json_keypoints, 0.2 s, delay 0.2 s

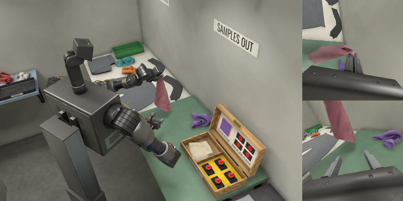R 525 -44 138, 90 24 -37, 26 -97 0, 70. L 680 14 381, 83 0 -56, 43 -64 64, 2. Base. Camera -523 -954 1376, 59 53 -61, 61 -79 -9
{"right": {"points": [416.9, -73.1, 183.0, 512.9, -0.9, 138.4, 536.1, -87.5, 138.5]}, "left": {"points": [580.5, 14.4, 448.1, 685.0, 7.3, 388.5, 675.6, 21.2, 374.5]}, "base": [0.0, 0.0, 0.000]}

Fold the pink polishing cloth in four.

{"left": {"points": [580.7, 14.2, 449.0, 683.2, 5.7, 386.4, 676.8, 22.1, 376.9]}, "base": [-0.1, 0.0, 0.000]}
